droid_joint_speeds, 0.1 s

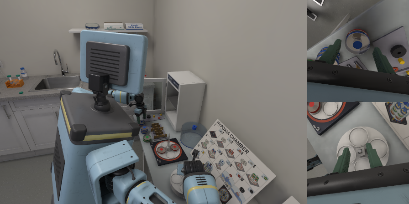R joints 106 79 -103 136 -107 45 12, 394 -238 115, 36 45 -81, 76 -65 -2, 37. L joints 75 65 -64 103 78 -83 -26, 460 373 49, 4 -8 -100, 88 48 0, 74. Torso joints 467. Base. Camera -72 -628 850, 47 74 -49, 85 -53 2

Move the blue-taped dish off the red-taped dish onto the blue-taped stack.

[0.00, 0.00, 0.00, 0.00, 0.00, 0.00, 0.00, 0.66, -0.08, -0.03, -0.03, -0.04, -0.06, 0.10, -0.01, 0.33, 0.000, 0.000, 0.000, 0.00]
